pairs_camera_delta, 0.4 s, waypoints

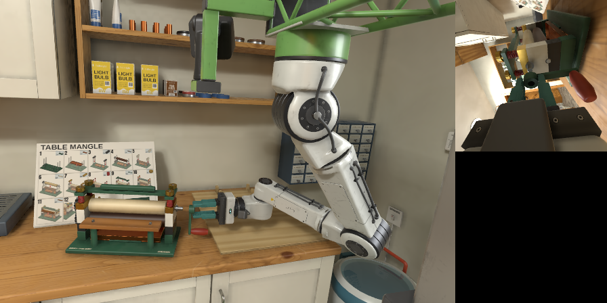R -101 188 923, -97 0 -23, -6 97 23, 27. Base. Camera 1423, 6 -97 -23

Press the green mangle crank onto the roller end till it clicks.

position x=-8 y=-1 z=+0 grip=-12 | base forward=+0 left=+0 turn_left=+0.0
